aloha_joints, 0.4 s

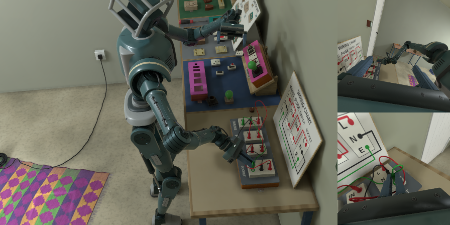R joints 62 72 -108 115 -8 -70 119, 456 -425 918, 74 -44 -50, -51 -86 0, 10. L joints 42 30 -21 102 -59 75 -41, 431 59 1230, -15 -99 -7, -98 14 14, 110. Torso joints 486. Base. Camera 200 -1568 2320, -5 73 -68, 100 -2 -9
[0.731, 0.529, -0.371, 1.782, -1.030, 1.308, -0.723, 1.00, 1.075, 1.257, -1.876, 2.007, -0.136, -1.220, 2.075, 0.09, 0.486, 0.000, 0.000, 0.000]

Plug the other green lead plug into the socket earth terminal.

[0.732, 0.528, -0.372, 1.779, -1.031, 1.308, -0.724, 1.00, 1.059, 1.244, -1.877, 1.981, -0.142, -1.202, 2.091, 0.00, 0.486, 0.000, 0.000, 0.000]
